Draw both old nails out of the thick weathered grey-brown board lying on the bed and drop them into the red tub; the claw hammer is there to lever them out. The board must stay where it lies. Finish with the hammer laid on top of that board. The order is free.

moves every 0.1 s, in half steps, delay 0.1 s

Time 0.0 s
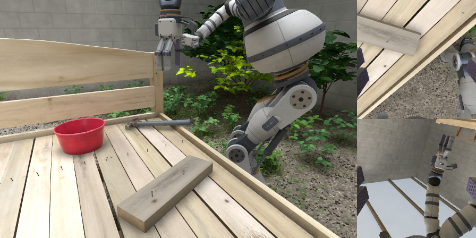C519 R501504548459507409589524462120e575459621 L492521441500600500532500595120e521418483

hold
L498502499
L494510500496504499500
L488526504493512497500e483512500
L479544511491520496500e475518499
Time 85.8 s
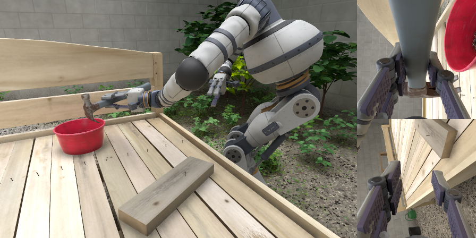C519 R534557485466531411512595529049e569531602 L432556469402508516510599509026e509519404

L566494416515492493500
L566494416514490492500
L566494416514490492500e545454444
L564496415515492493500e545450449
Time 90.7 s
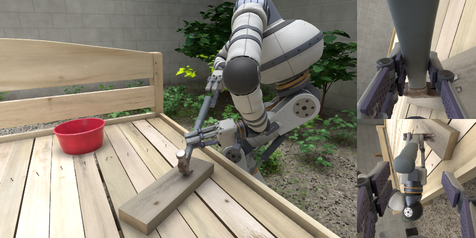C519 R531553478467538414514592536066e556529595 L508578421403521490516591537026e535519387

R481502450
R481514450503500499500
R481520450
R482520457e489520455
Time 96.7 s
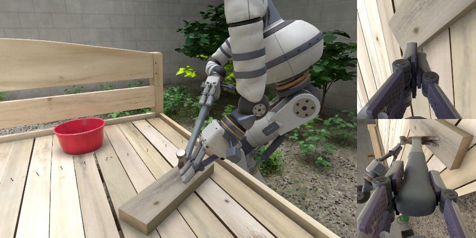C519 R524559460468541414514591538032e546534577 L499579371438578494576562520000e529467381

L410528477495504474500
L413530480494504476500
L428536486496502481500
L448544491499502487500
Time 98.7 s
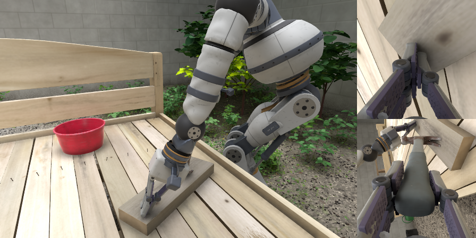C519 R524563463467531411511595529033e554539580 L477596366453588493587547514000e528483379

R510556530488502504500
R511554528488502504500
R509552527490502505500
R507542522
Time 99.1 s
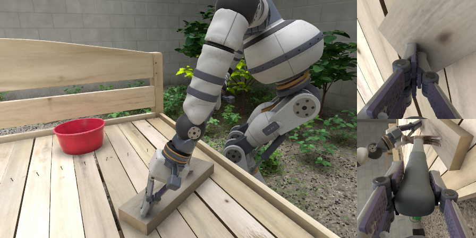C519 R526569466466521408508598520032e565544582 L477596366453588493587548514000e528483379

R503530516497502501500
R502522511
R502520511
hold
R503524514498502499500
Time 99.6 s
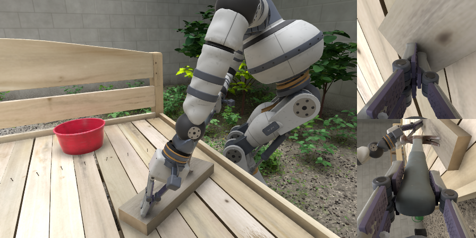C519 R526570466466520408507598518032e567545581 L477596366453588493587548514000e528483379

R504536519493502502500
R506544524490502505500
R506548524488502504500
R506548524488502504500
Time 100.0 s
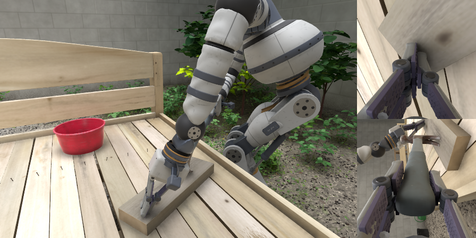C519 R527574468466513407505599512032e574548579 L477596366453588493587547514000e528483379

R506548524488502504500
R507546522490502505500
R505542521490502503500
R506534519493502502500
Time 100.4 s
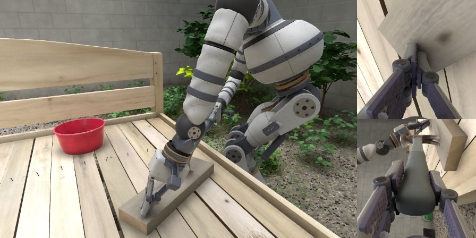C519 R527580469466503406501600502032e580551574 L477596366453588493587547514000e528483379

R504524517
R503516516
hold
hold
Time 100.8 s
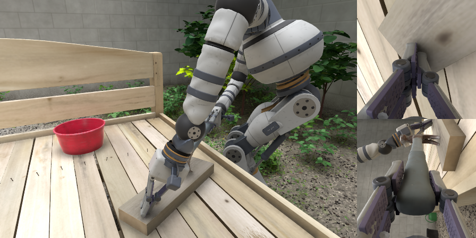C519 R528582470466499406500600499032e581551573 L477596366453588493587547514000e528483379

R500506511 L503514499499500497540
R499498504 L503506499499500497540
R496484499508502497500 L503494499501500498540
R496468494515502495500 L504480500500500500540
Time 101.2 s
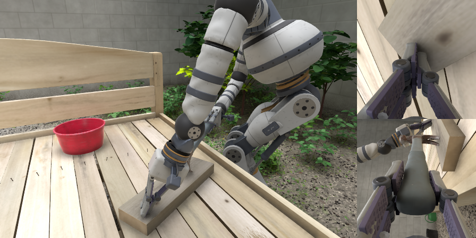C519 R527582470465501406500600501032e581551574 L478596366454588492587547514000e528482379

R493454489518500492500 L504460501500500500540
R491448484521500491500 L510450502499500502530
R491444479523500490500 L536448507502498507500e497442507
R490444477523500490500 L566454512505496515500e501444509
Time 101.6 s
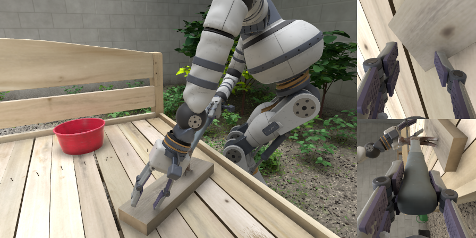C519 R526572467465518408506598517032e568545581 L479587366452588492586548514054e528471380

R490448475523498491500 L586464516506496519500
R492454476520498493500 L593472520506496524500
R493464478515498493500 L593476527505496526500
R496474483510498495500 L586478537507496526500
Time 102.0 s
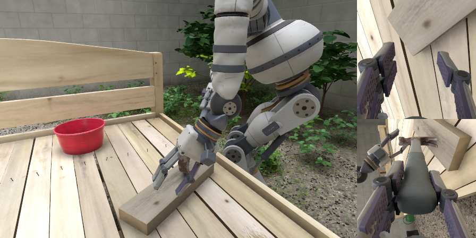C519 R524562462467537413513593534032e548535579 L497579369440580493578560519054e529466381

R497486492505500498500 L572480557506496528500
R499494497 L560482578507494533500
L551482586506494534500
L547482586508494535500
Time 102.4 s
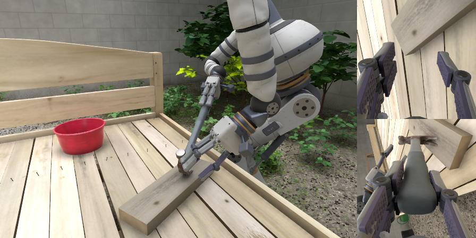C519 R524560460468541415515591538032e544533577 L511574382425566493563574525054e531475378

R500498500 L541486588507494537500
L532494591507494537500
L516504594508494535500
L505510594506494534500e533618519
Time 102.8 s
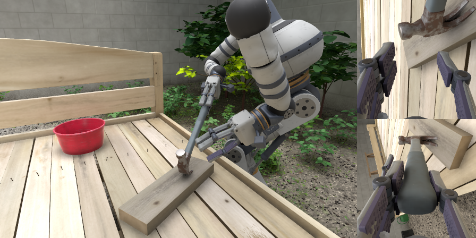C519 R524559460468541415515591538032e544533577 L519572400412546493542585531054e536497378

L500512584505494532500
L500512575506494528500
L496510561506498524500e528570528
L497508546504498517500e528548521
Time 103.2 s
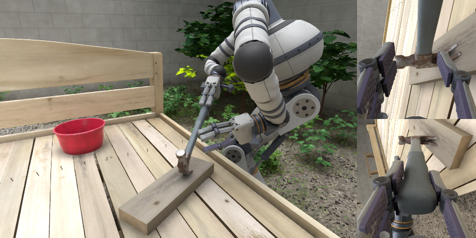C519 R524559460468541415515591538032e544533577 L519574416404527490521591536054e542516384

L501504526501500509500
L500502511501500503500
hold
hold
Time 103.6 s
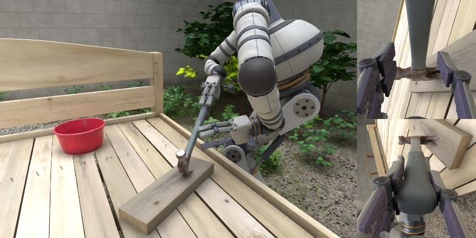C519 R524559460468541415515591538032e544533577 L519575421403521490515591538054e544520386

hold
hold
hold
R499498502
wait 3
